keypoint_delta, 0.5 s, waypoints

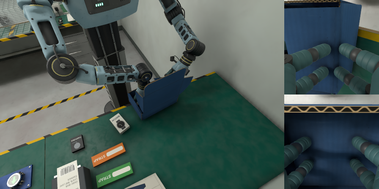R -12 641 438, 2 100 -3, 86 0 50, 54, tips 19 -35 131, 19 35 131, -19 35 131, -19 -35 131. L 128 572 509, -48 83 -28, 72 56 42, 10, tips 19 17 127, 19 -9 125, -19 -12 125, -19 11 125. Base. Camera 659, -4 79 61, 100 5 0

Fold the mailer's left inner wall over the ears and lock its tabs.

R499512503494499492509499501t501503500i500511501m500501500r500500499 L484498488555528533504512504t500507504i500477508m500487506r500514506 B500500500
